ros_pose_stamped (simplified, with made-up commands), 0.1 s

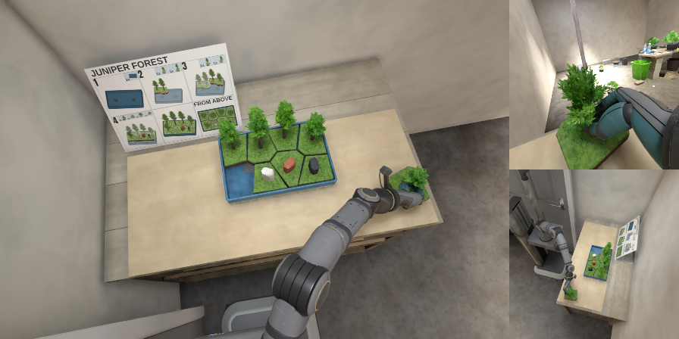R 483 -500 84, 61 -51 -60, -64 -77 0, 3, tips 10 30 104, 17 46 106, 4 46 105. Base. Camera 260 -72 961, 37 1 -93, -15 -99 -7
pose: {position: {x: 0.4832, y: -0.5004, z: 0.0838}, orientation: {x: 0.843, y: -0.302, z: 0.418, w: 0.151}}
gripper: {position: 0.0033}
thumb: {thumb_x: 0.0105, thumb_y: 0.0299, thumb_z: 0.1042}
index: {index_x: 0.0169, index_y: 0.0457, index_z: 0.1059}
middle: {middle_x: 0.0038, middle_y: 0.0459, middle_z: 0.1052}
base: {forward: 0.0000, left: 0.0000, turn_left: 0.000}

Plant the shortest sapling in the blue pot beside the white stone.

pose: {position: {x: 0.4830, y: -0.5006, z: 0.0905}, orientation: {x: 0.843, y: -0.302, z: 0.418, w: 0.151}}
gripper: {position: 0.0000}
thumb: {thumb_x: 0.0157, thumb_y: 0.0459, thumb_z: 0.0983}
index: {index_x: 0.0172, index_y: 0.0338, index_z: 0.1010}
middle: {middle_x: 0.0042, middle_y: 0.0419, middle_z: 0.1032}
